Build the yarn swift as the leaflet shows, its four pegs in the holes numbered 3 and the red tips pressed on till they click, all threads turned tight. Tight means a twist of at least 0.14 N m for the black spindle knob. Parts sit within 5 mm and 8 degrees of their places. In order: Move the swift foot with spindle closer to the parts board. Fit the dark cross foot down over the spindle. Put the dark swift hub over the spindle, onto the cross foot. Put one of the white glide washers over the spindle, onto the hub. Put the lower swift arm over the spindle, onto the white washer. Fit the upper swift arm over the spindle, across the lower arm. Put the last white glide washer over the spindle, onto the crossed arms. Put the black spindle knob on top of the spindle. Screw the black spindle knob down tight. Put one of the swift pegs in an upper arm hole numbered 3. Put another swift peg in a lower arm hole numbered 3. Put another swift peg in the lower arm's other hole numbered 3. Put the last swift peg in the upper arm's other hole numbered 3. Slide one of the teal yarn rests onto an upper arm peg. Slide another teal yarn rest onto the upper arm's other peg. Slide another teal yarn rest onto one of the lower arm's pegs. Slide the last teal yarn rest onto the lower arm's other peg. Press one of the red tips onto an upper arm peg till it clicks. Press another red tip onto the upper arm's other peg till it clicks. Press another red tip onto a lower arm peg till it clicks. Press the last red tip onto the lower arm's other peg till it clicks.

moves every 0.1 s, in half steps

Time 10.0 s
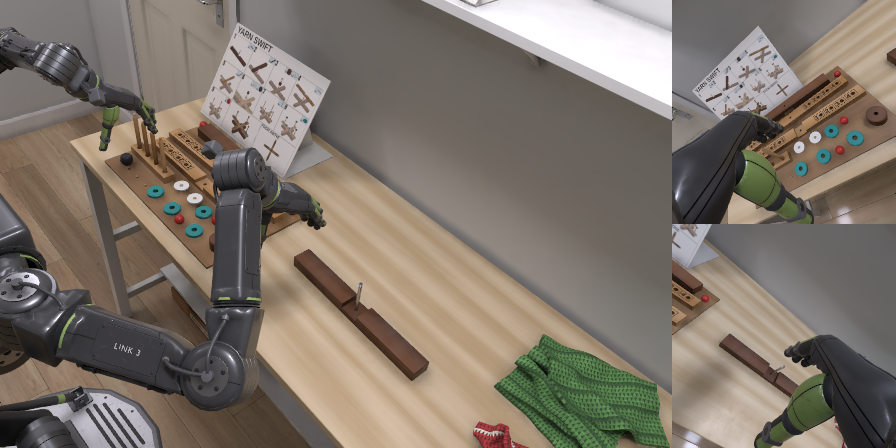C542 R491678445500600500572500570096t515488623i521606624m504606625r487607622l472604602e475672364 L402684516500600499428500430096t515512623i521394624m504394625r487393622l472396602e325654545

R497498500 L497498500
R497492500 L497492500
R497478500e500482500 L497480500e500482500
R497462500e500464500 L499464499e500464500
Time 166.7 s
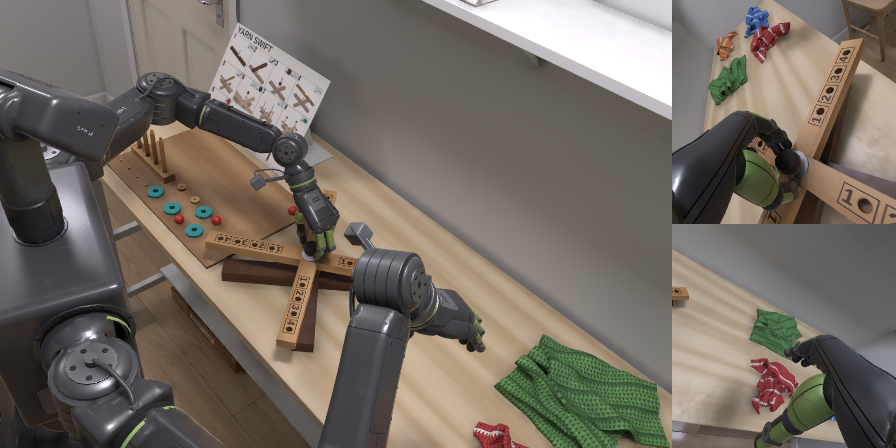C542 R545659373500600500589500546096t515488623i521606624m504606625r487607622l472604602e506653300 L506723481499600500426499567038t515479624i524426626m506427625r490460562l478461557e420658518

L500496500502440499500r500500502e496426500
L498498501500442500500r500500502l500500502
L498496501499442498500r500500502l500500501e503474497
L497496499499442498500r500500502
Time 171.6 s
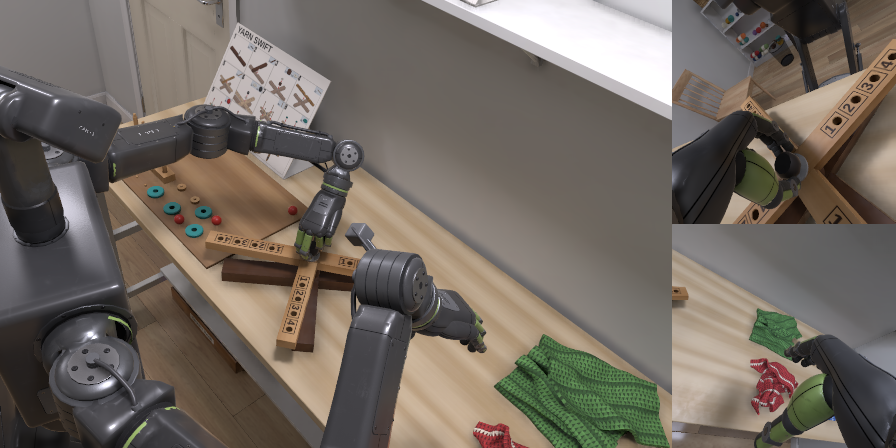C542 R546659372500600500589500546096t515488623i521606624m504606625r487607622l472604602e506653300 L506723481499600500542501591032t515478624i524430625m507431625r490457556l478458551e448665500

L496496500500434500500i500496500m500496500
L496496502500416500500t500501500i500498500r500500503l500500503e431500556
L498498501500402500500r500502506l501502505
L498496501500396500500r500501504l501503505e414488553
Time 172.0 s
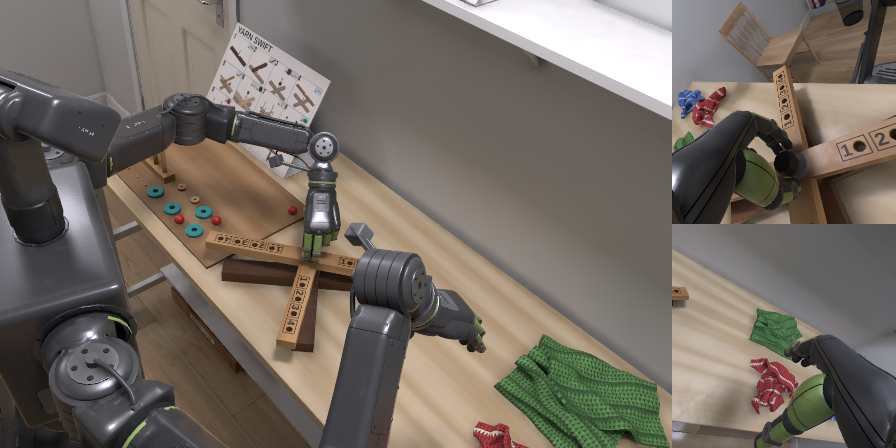C542 R546659373500600500589500546096t515488623i521606624m504606625r487607622l472604602e506653300 L506723481499600500484500599038t515479624i524426625m507427625r490458559l478459554e433665511

L498496501502396499500t500501500r500502506l501502504
L498496501502406499500l500500503e439466530
L497496499499420498500r500502503l500500502
L500496500499428498500r500500502l500500502e477456513
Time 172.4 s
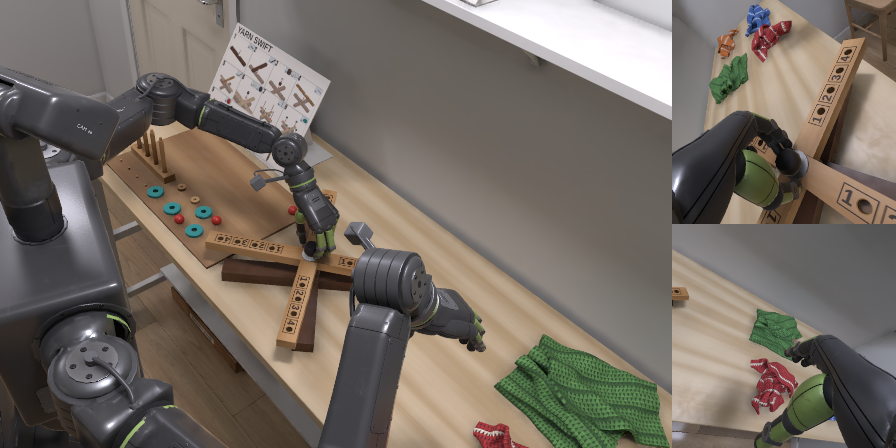C542 R546659373500600500589500546096t515488623i521606624m504606625r487607622l472604602e506653300 L506722481499600500425499566039t515480624i524426625m507427625r490460565l478460558e420659518

L500498500502434499500
L497496499502438499500
L497496499500440500500e504474498
L498498501500440500500
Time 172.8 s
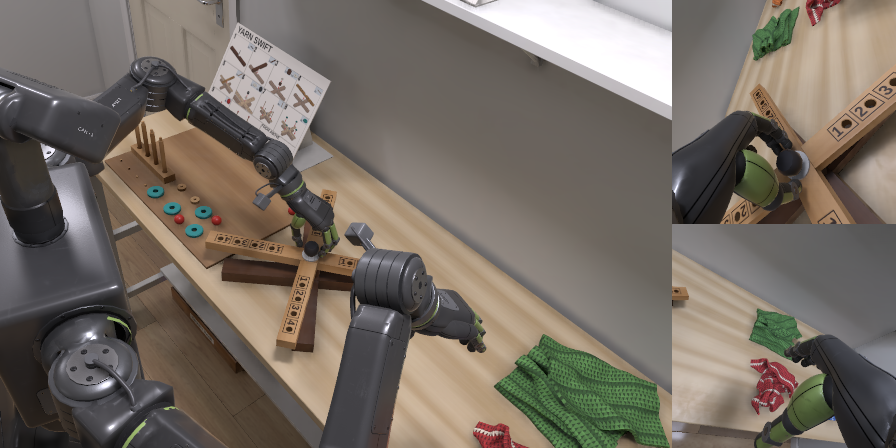C542 R546659373500600500589500546096t515488623i521606624m504606625r487607622l472604602e506653300 L505723481498600500403499525039t515480624i524426625m507427625r490459566l478461559e418651519

L500496500501432497500
L499498498501422497500
L502494499499416498500e541510483
L499498498500406500500
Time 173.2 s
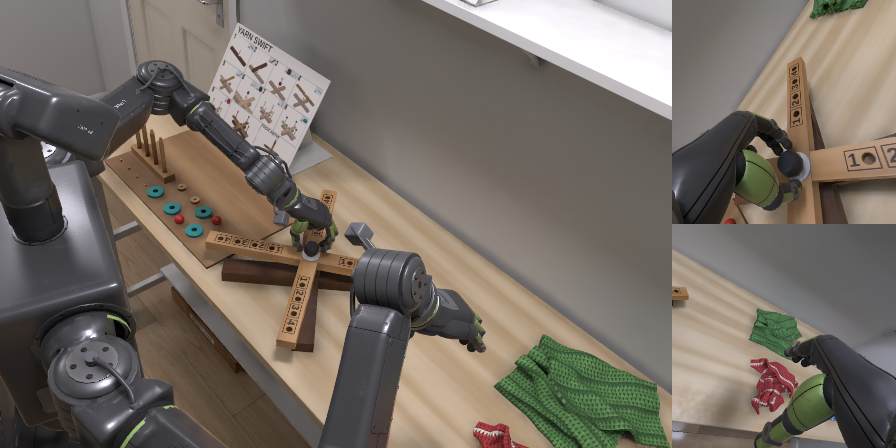C542 R546659373500600500589500546096t515488623i521606624m504606625r487607622l472604602e506653300 L506723481499600499404499471039t515480624i524426625m507427625r490459566l478461559e423653517

L499496498502396499500e574508464
L498496496502392499500
L497498499501396502500e581514447
L495500498501410502500
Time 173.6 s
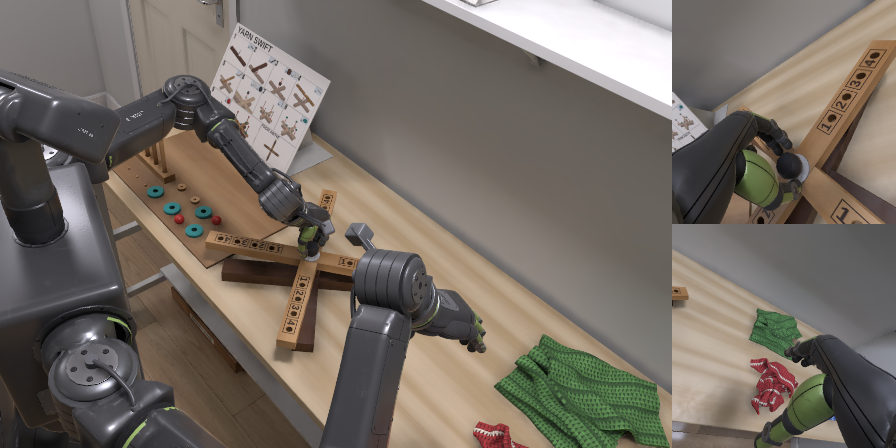C542 R546659372500600500589500546096t515488623i521606624m504606625r487607622l472604602e506653300 L506723481500600499452499412039t515480624i524426625m507427625r490459566l478461559e439655508

L496498500501428502500t500495500i500505500m500505500
L495500498499450503500
L496500500501468502500i500505500
Lt501500500i500501500m499500500
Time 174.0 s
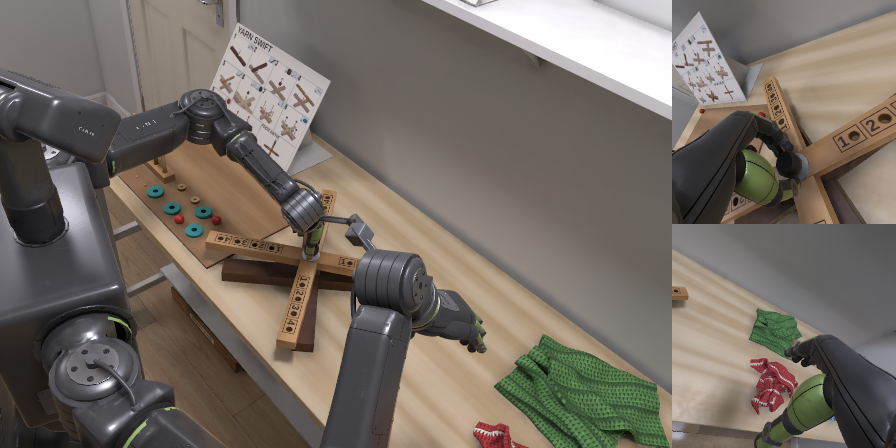C542 R546659372500600500589500546096t515488623i521606624m504606625r487607622l472604602e506653300 L506723481499600499490499400030t515476624i524431626m507431625r490459566l478461559e446658502

L498500501500496500500t501486497i499507498m499506498r500500499l501500499
L498498501t503473491i498514496m499512495r500500497l501500497
Lt502476493i498512497m500511496
L496498502500504500500t502480494m500509497r500500497
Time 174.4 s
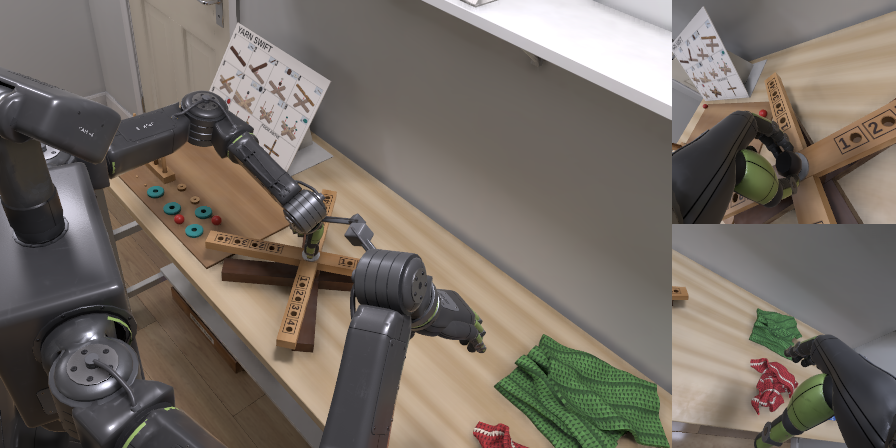C542 R546659372500600500589500546096t515488623i521606624m504606625r487607622l472604602e506653300 L506723481499600499492499400026t515473624i524432625m506433624r490460563l479461557e447659502

L498496501500518500500t502482495r500500497l501500498e493486508
L498496501499534498500t502484496i499509498m500507498l501499498
L499496503499556498500t501486496m500506498r500500497l500499498
L499496503500576500500t501487497i499508498m500505499r500500497l500500498
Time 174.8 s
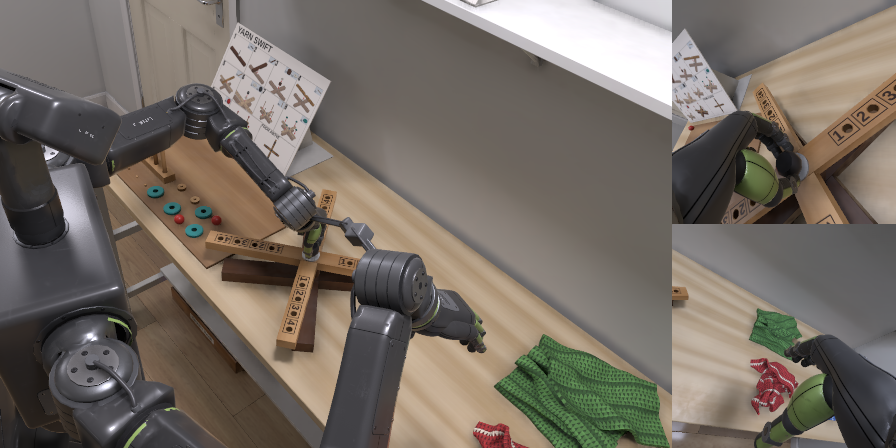C542 R546659372500600500589500546096t515488623i521606624m504606625r487607622l472604602e506654300 L506723481499600499467499405026t515474624i524433625m506433624r490460561l479460555e442656506

L499496503500590500500t501488497i499506498l500500498e439482544
L500498504499602498500r500499497l500499498
L499498503499606498500i499506499m500504499l500499498
Re501502502 L497498503500604500500t500489497i499505499m500503499e430488535
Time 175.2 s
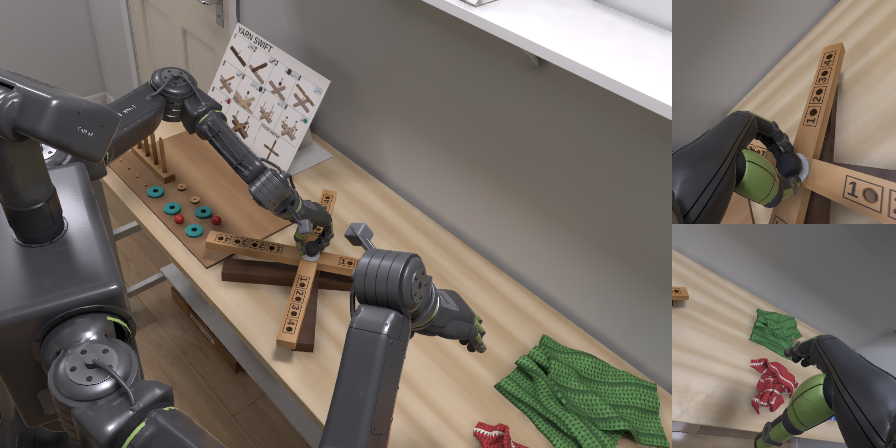C542 R546659372500600500589500546096t515488623i521606624m504606625r487607622l472604602e506653300 L506723480499600499413499451027t516475624i524433625m506434625r490459557l478459552e427654515

L497498503500592500500r500499499l500499499e450478521
L499500503498580501500t499489498e467472513
L497500503498572501500r500499499
L497498503497566499500t499487497i499507498m500504498r499498499
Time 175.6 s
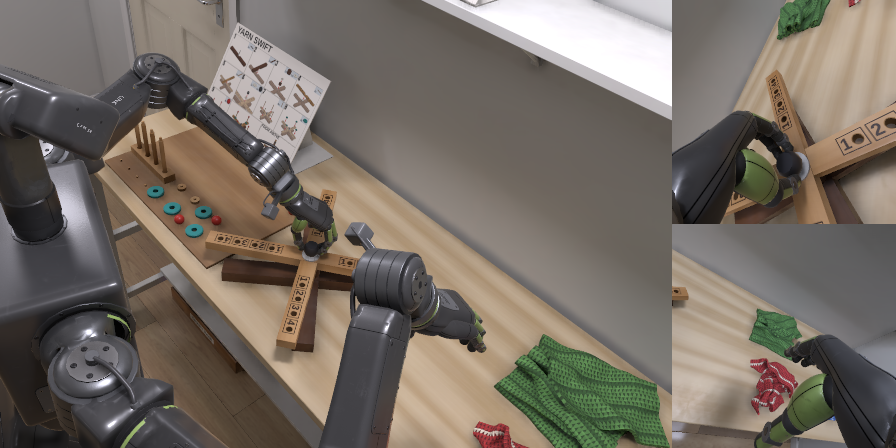C542 R546659372500600500589500546096t515488623i521606624m504606625r487607622l472604602e506653300 L506723480498600500401498512027t516475624i524432625m506434625r490458556l478458551e420649518

L497500503497560499500t498488497i499506499m500504499
L499500503498558501500t498489498e498524501
Re500498500 L498500501498560501500t498490498m501504499e503554503
L496500502498568501500t498491498e505580497
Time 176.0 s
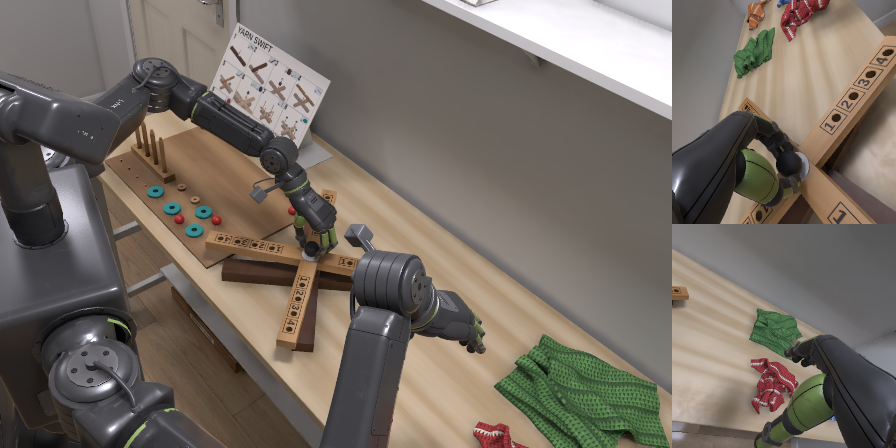C542 R546660372500600500589500546096t515488623i521606624m504606625r487607622l472604602e506654300 L506722480499600500416499554027t516474624i524432625m506433625r490457556l478458551e419654519

L496500502496572502500t498492498i500505499m500503499e521576488
L496502500496582502500t498494498i500504499m500502499
L496502500496596502500t498496499i500503499r500501501
L495500498496606502500t498497499i499503499m500502499r500501502l501501501
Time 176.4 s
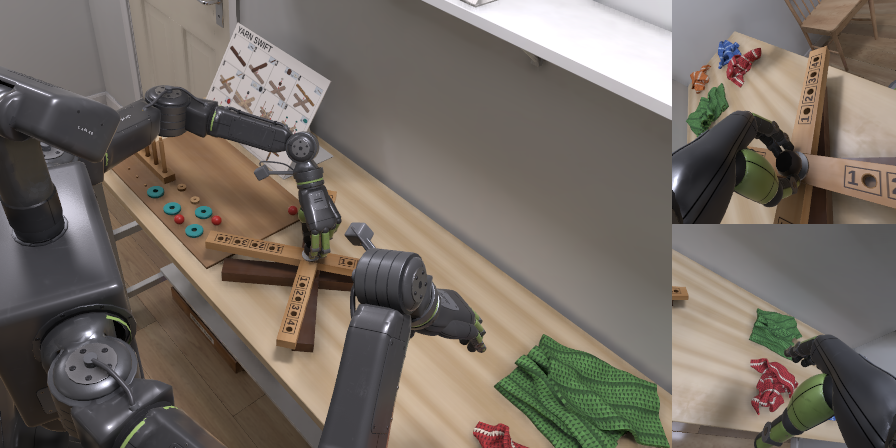C542 R546659373500600500589500546096t515488623i521606624m504606625r487607622l472604602e506653300 L506722481500600500462500592027t515474624i524431626m506432625r490457556l478458551e428665514

L495500498496608502500t499494499i499506499m500504499
L494500496498598501500t500490497i499507498m500506498e592496437
L494500496498582501500t501487497i499508498m500507498r500499499
L495498498498560501500t500494499i499503499m500503499r500500499
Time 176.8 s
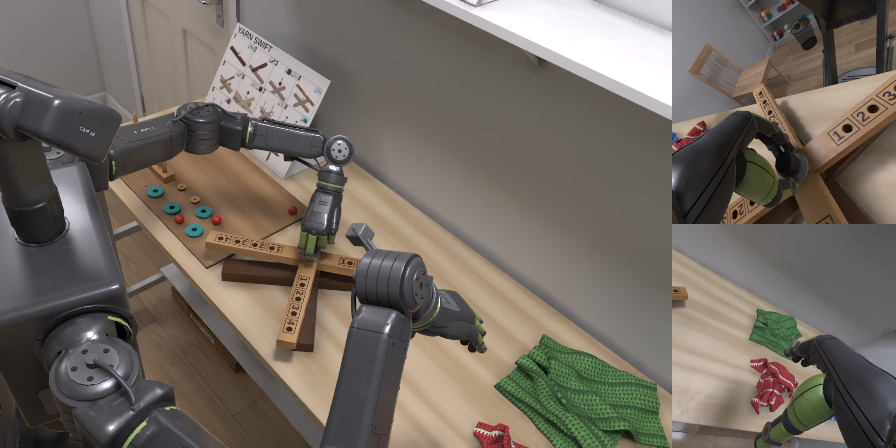C542 R546659372500600500589500546096t515488623i521606624m504606625r487607622l472604602e506653300 L506723481500600499532501595026t514474624i524433625m506433624r490458557l479459552e445666503

L495498498500540500500t501500500i500498500m500499500e541492465
L495498498501512502500t500502500i500496500m500496500
L496498500501484502500t500504500i500494500m500494500
L496500500500456500500
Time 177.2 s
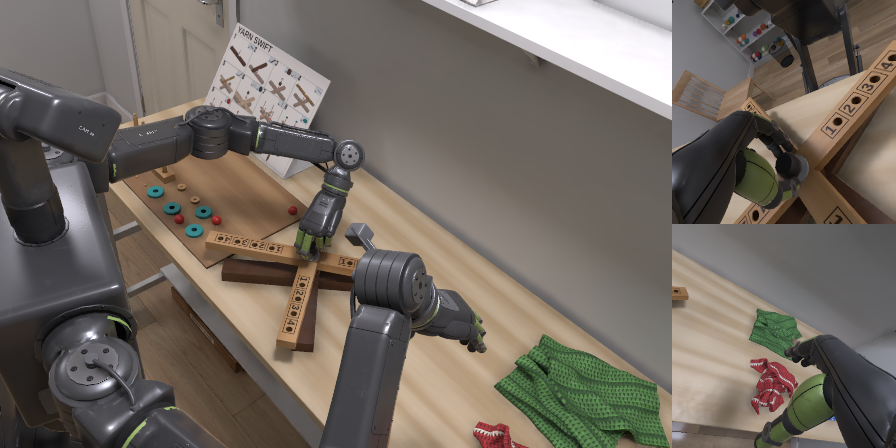C542 R546659372500600500589500546096t515488623i521606624m504606625r487607622l472604602e506653299 L506722481499600499542501591033t514478624i524430625m506430625r490458557l479459552e448665500

L496500502502434499500
L497498503502416499500e431500556
L499496503502402499500i500499500r500501502l500501502
L499496503500396500500t501501500r500501504e414488553
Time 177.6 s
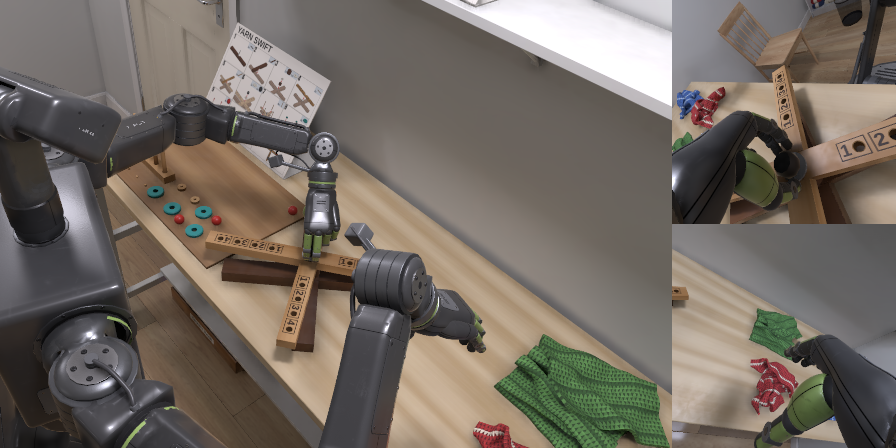C542 R546659373500600500589500546096t515488623i521606624m504606625r487607622l472604602e506653300 L506723481499600501485499599037t514479624i524427625m506427625r490458557l479459552e433665511

L498496501499396498500l500501505
L500496500501406497500m500499500r500503504e436468532
L500496500501422497500r500501505e463446519
Re501498502 L500496500501434497500r500500505l500500502e485428507
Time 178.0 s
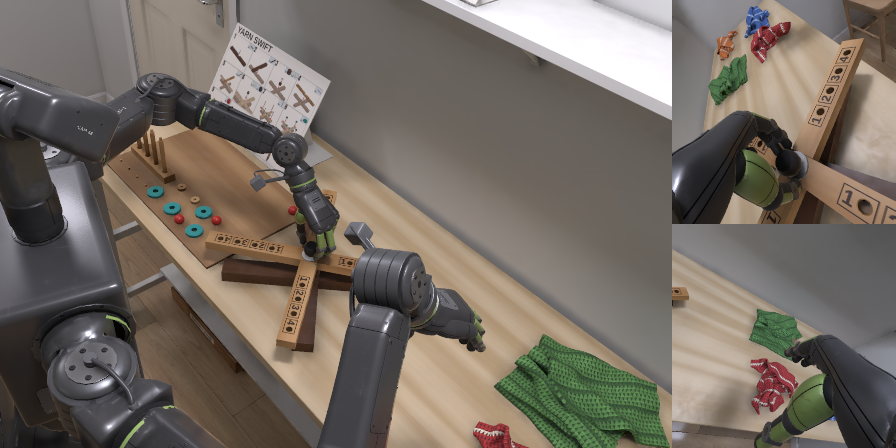C542 R545659373500600500589500546096t515488623i521606624m504606625r487607622l472604602e506653299 L506723481499600500426499567039t515480624i524426625m506426625r490461563l478460557e420658518

L500496500502438499500r500499503e496426500
L498496501500440500500l500500502
L497498499499444498500l501500501e501474497
L497498499499444498500l501500501
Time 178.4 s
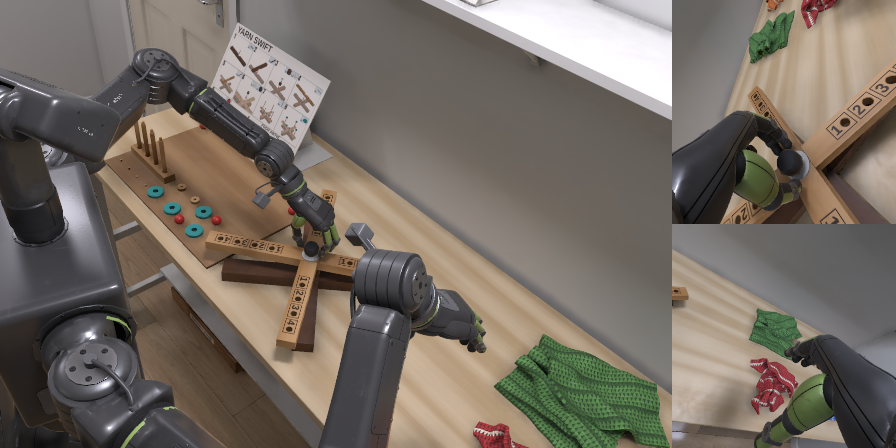C542 R546659372500600500589500546096t515488623i521606624m504606625r487607622l472604602e506653299 L506723481499600499406499533039t515480624i524426625m506426625r490460566l478460559e420646518

L498496501500440500500
L500496500502430499500
L502496499501420497500
L501496497501410497500e548512480
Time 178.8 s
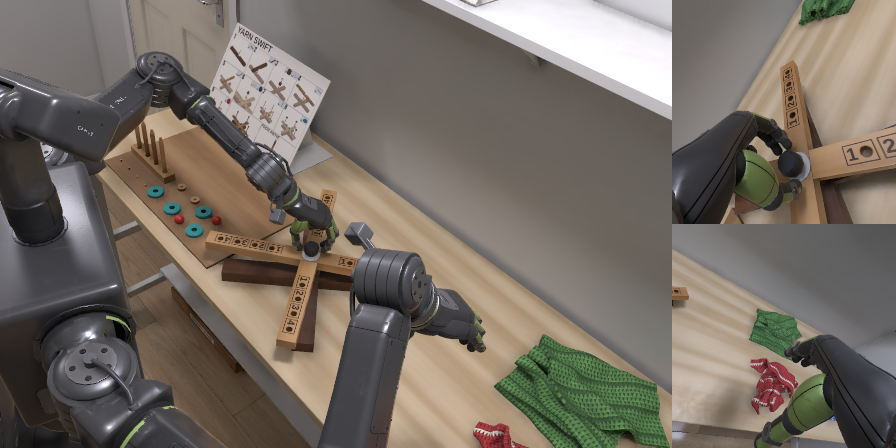C542 R546659373500600500589500546096t515488623i521606624m504606625r487607622l472604602e506653299 L506723481499600499402499479039t515480624i524426625m506426625r490460566l479460559e423648517

L499498498500400500500
L499498498500394500500e579510457
L497498497500392500500
L497498497501402502500e573514448
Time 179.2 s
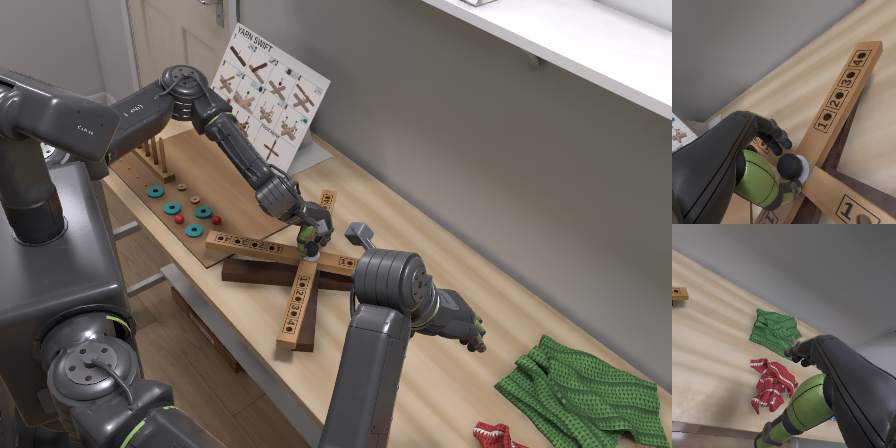C542 R546659373500600500589500546096t515488623i521606624m504606625r487607622l472604602e506652299 L506722481500600499444499417039t515480624i524426625m506426625r490460566l479460559e438651509

L495500498501418502500t500499500
L495500498501440502500t500496500i500504500m500504500
L496500500501460502500
L496500500500478500500t500496500i500504500
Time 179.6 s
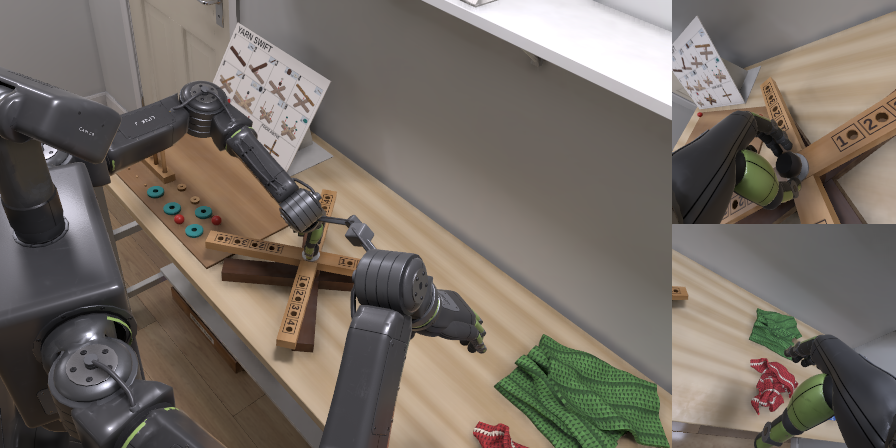C542 R546659372500600500589500546096t515488623i521606624m504606625r487607622l472604602e506653299 L506723481500600500488500401033t515477624i524429625m506429625r490460566l479460559e447654502

L496500500t500497500i500504500m500504500
L498498501498498501500t501496499i500502500m500501500
Lt502482495i499509498m500508498r500500498l500500498
Lt503469489i498514496m500514495r500500497
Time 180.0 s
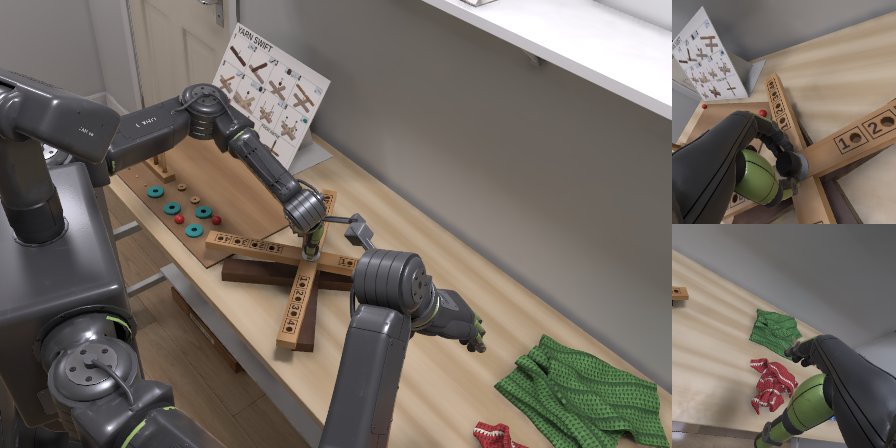C542 R546659372500600500589500546096t515488623i521606624m504606625r487607622l472604602e506653299 L506723481499600499492499400028t515474624i524432625m506431625r490460566l479460559e447654501

L498498501500510500500t503468488i498516495m500515494l501500497
L497498503502526499500m500515494r500500497e491490509
Re504506505 L497498503500546500500t503473490i498515496m500514495r500500497l501499498
L497498503500566500500t502476492i498512497m500512496l500500498
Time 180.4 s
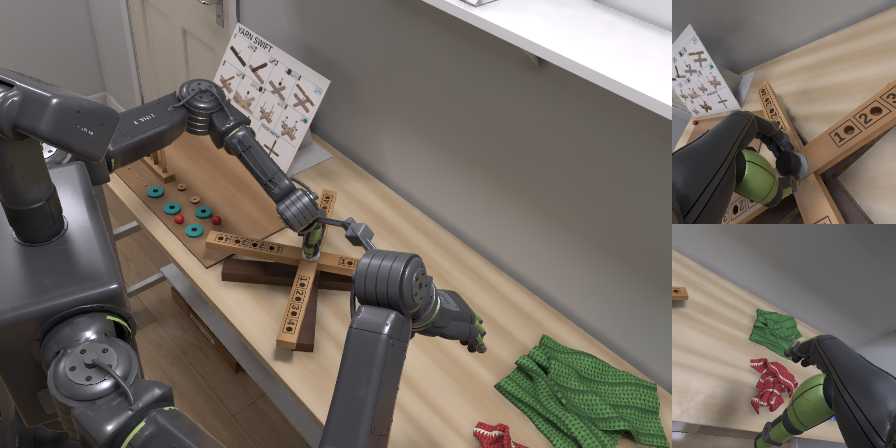C542 R546659372500600500589500546096t515488623i521606624m504606625r487607622l472604602e506653300 L506723480499600500478499402025t515472624i524433625m506432624r490460562l479460556e444652504

L498498505499584498500t502480494i498510498m500509497r500500497l500500498
L500498504499598498500t501485496i498507498m500507498l500500498e430484548
L500498504500604500500t501489498i499505499m500504499r500499497l500499498
L498498505500606500500t500492498i499503499m500503499l500499498e427488538
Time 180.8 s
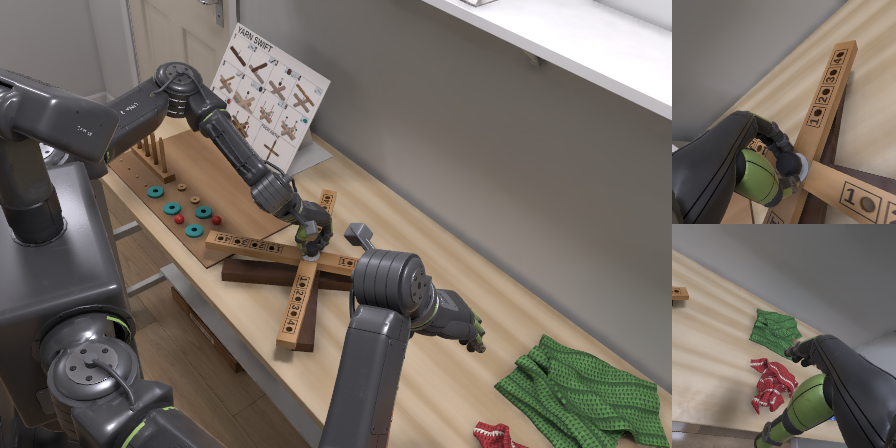C542 R545659372500600500589500546096t515488623i521606624m504606625r487607622l472604602e506654300 L506723480498600499418498442026t515474624i524433625m506433625r490460559l479460553e431650513

L498500505500600500500t500494499i500502500m500501500
L497500503499586498500t499494499i500501500r500499499l500499499e457480518
L497500503497574499500t498491498i500503499m500502499
L499500503498568501500t497489498i499505499m500503499r499499499
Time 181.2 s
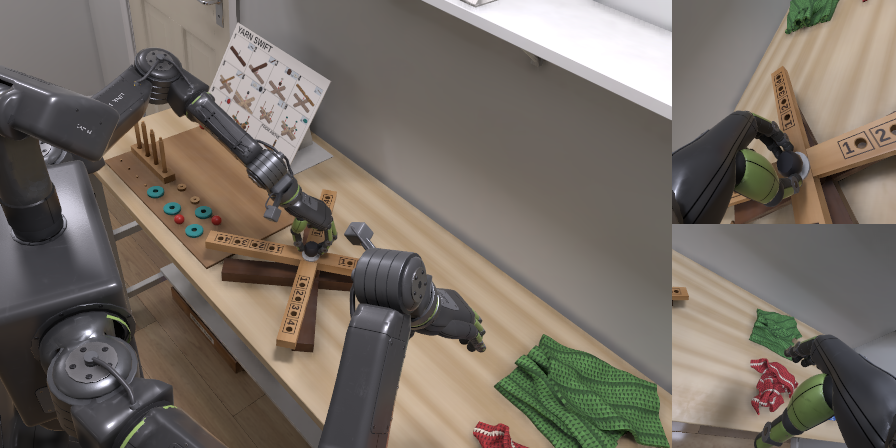C542 R546659373500600500589500546096t515488623i521606624m504606625r487607622l472604602e506653300 L505723480498600499400498504028t518475624i524431626m506432625r490459557l478458552e421645517

L499500503500560500500r499499499
L497498499499556498500t498488497i499508498m500504499
L497498499497554499500r500499499l500500499e496546506
L497500499498560501500t497490497i500507498m500503499e494574507
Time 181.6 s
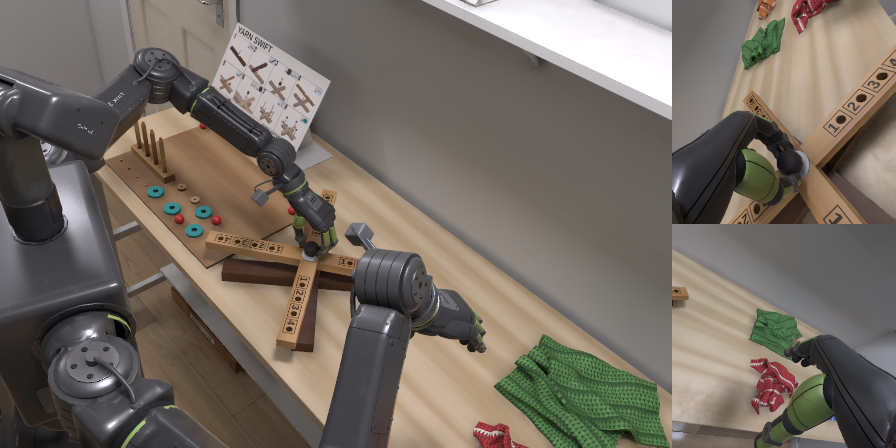C542 R546659373500600500589500546096t515488623i521606624m504606625r487607622l472604602e506653300 L506723481499600500410499545026t517473624i524431625m506434625r490458556l478458551e420648518

Re504506505 L497498499497568499500t496492498i500506499e504584500
L497498499500484500500t494492498m500502500e502480499
Re499494498
R497496497 Lt497492498
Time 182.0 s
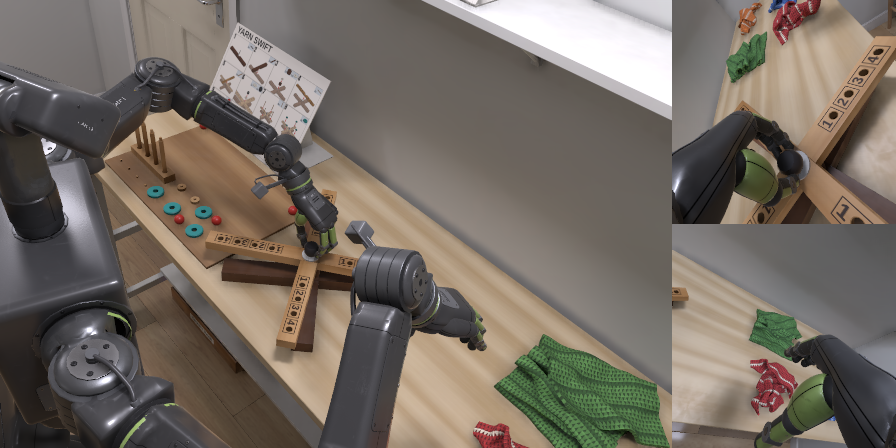C542 R546658373500600501589499546096t515488623i521606624m504606625r487607622l472604602e506652299 L506723481498600500414499550027t513474624i525431626m506433625r490457556l478458551e420650518

hold
Lt502491499
Lt503487497i498508498m500505498r500500501l501500501
Lt504475492i497514496m500511495
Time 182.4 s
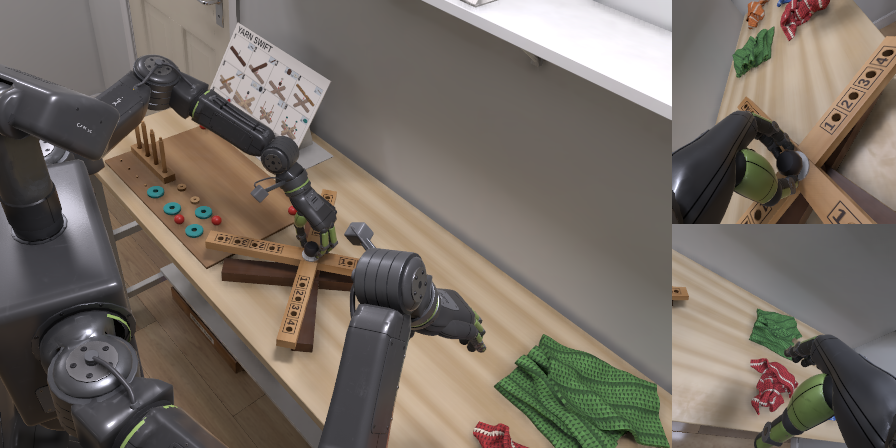C542 R546659373500600500589500546096t515488623i521606624m504606625r487607622l472604602e506653300 L506723481498600499412499548026t513473624i524432626m506433625r490457556l478458551e420650518

Lt506464485i497520494m500516493
L498498501i497520493m500516493
Lt506464485i497521493m500517493r500500499
L497498499499506498500m499517493
L497498499499512498500r500499499l500500499
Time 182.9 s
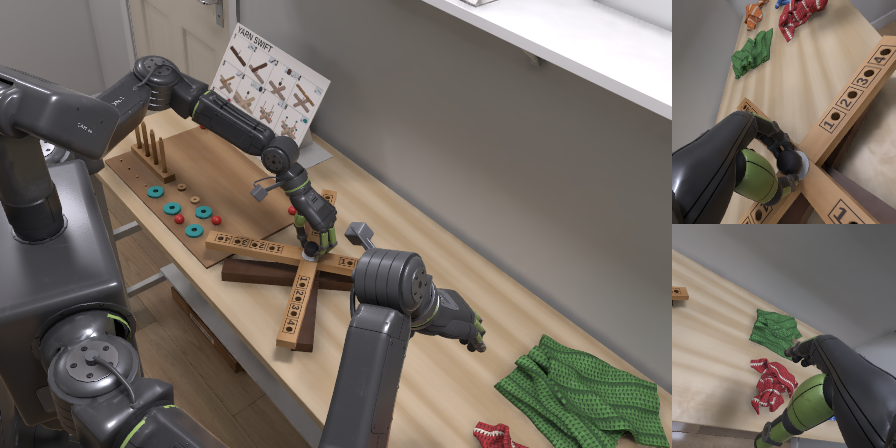C542 R546659373500600500589500546096t515488623i521606624m504606625r487607622l472604602e506653300 L506723481499600499414499551024t514472624i525432626m506434625r490458556l479458551e420651518

L497498499500514500500
L497498499500514500500
L497498499500514500500
L497498497499514498500
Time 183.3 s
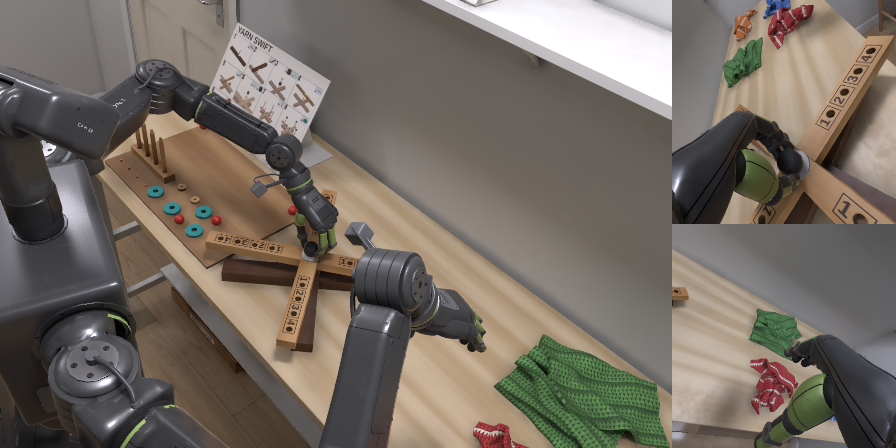C542 R546659373500600500589500546096t515488623i521606624m504606625r487607622l472604602e506653300 L506723481498600500419499559024t516473624i524432626m505435625r490457556l478458551e420652518

L497498497499510498500
L497498497498506501500
L497498497498506501500
L497498497500506500500t503463484i497522492m500514494
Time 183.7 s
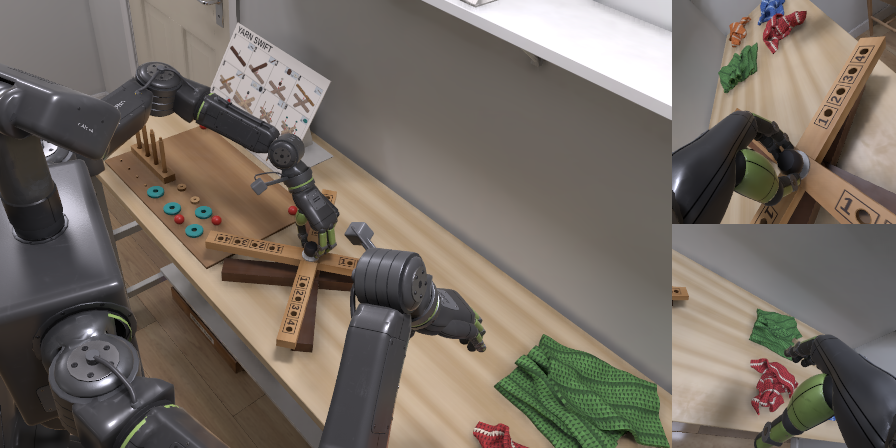C542 R546659373500600500589500546096t515488623i521606624m504606625r487607622l472604602e506653300 L506723481498600499422499563024t516473624i524431626m505436624r490457556l478458551e421654518

L497498497500506500500
L496498495500506500500
L496498495499506498500
L496498495500506500500
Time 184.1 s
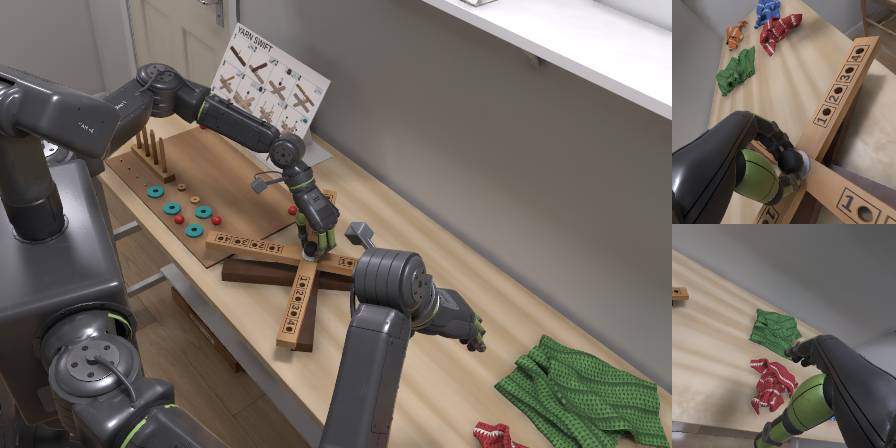C542 R546659373500600500589500546096t515488623i521606624m504606625r487607622l472604602e506653300 L506723481499600499424500565024t517472624i524431626m505436625r490457556l478458551e421654518

L494498496500506500500t501464484
L496498495500506500500
L496498495498506501500
L497498499500500500500
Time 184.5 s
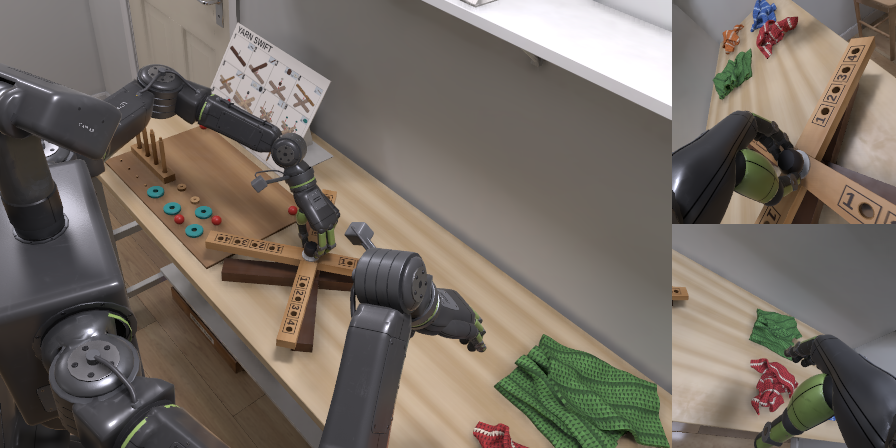C542 R546659373500600500589500546096t515488623i521606624m504606625r487607622l472604602e506653300 L506723481499600499426499567024t517472624i524431626m505436625r490457556l478458551e421655518

hold
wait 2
Lt500465485i497523492
Lt499471489i498519494m500511495
L496496495499512498500t499488497i499507498m500504498
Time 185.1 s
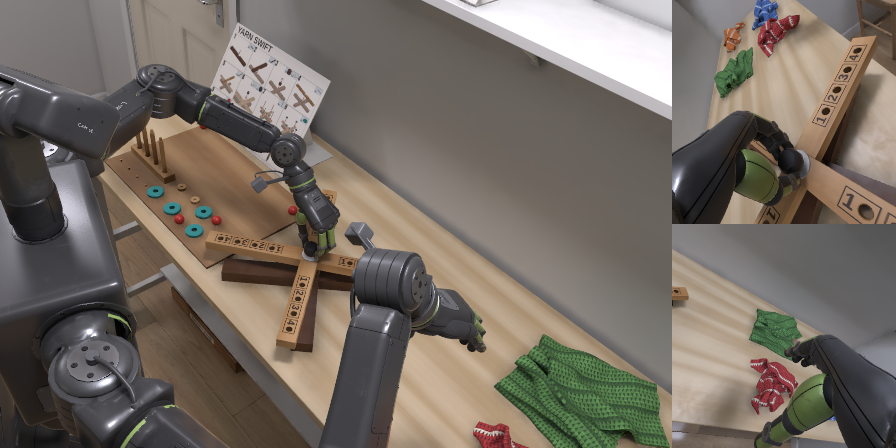C542 R546659373500600500589500546096t515488623i521606624m504606625r487607622l472604602e506653300 L506723481499600500425499566024t516472624i524431626m505436625r490457556l478458551e421655518

L496494491498528496500t500501500i500499500m500499500
L495496489498546496500t500501500i500499500
L494496492499564498500m500499500
L496498495500578500500
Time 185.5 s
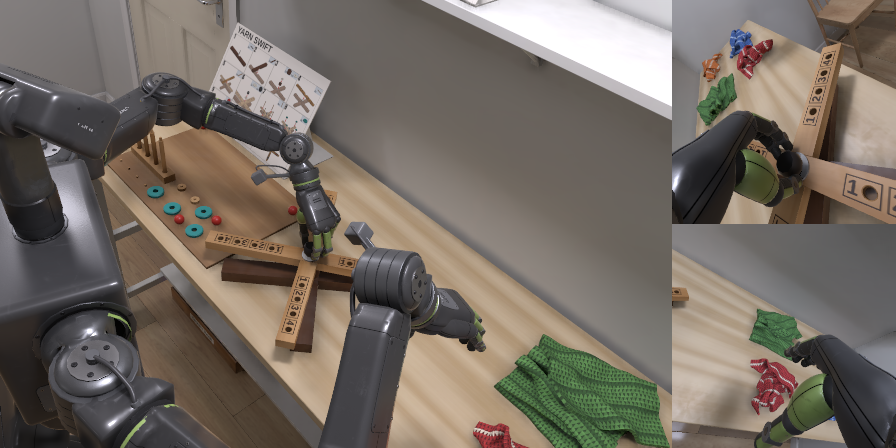C542 R546659373500600500589500546096t515488623i521606624m504606625r487607622l472604602e506653300 L506722480501600500449501586029t517475625i524430626m505433625r490457556l478458551e425659516

L497498499498586501500i500502500e572516460
L497498499498590501500t498498500m502500500r500503508l501502506
L499498498500590500500t498493499i500504499m502502499r500503509l501503508
L497498497500580500500t499487497i499505498m501505498r500502505l501502505
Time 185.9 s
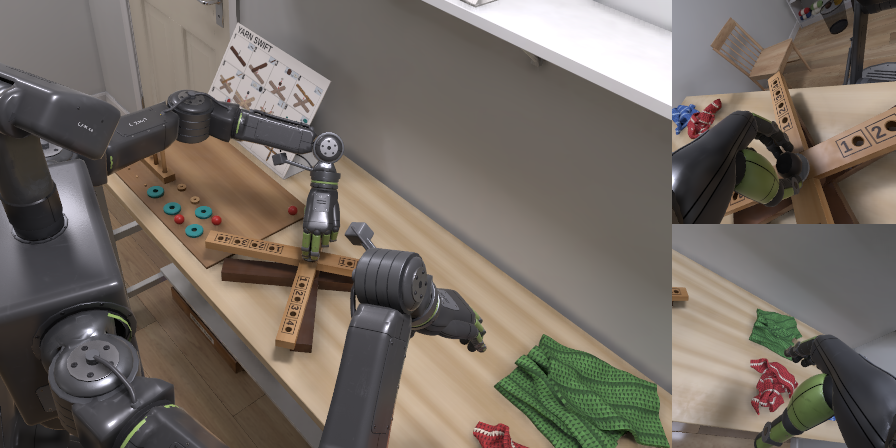C542 R546659373500600500589500546096t515488623i521606624m504606625r487607622l472604602e506653300 L506722480500600499512501599029t517476625i524432626m506432625r490459562l479460555e440662507

L495498498500564500500t500488497r500499499l500499500
L497498497502546499500t499496499i500501500m500501500r500500498l500500498e544494462
L498498496502530499500t498502500i501497501m500498500r500500498l500500498
L499496498502502499500t497504500i501495501m500496501l500500499
